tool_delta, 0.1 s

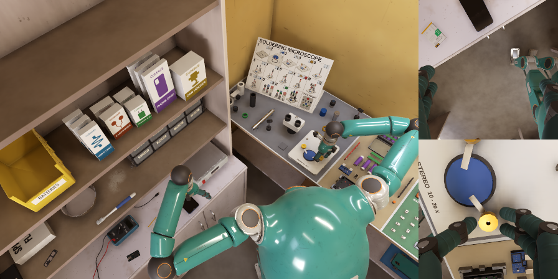R 430 1305 715, -1 100 0, 79 1 61, 28, tips 0 -23 145, 12 22 147, -12 22 147. L -178 1146 451, 0 100 0, 98 0 19, 126, tips 0 75 145, 12 -74 147, -12 -74 147. Base. Camera 1350, -8 84 54, 100 9 0

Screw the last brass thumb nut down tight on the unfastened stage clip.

R499500500500500441501t500501500i500500500m500501500 L500500500 B500500500
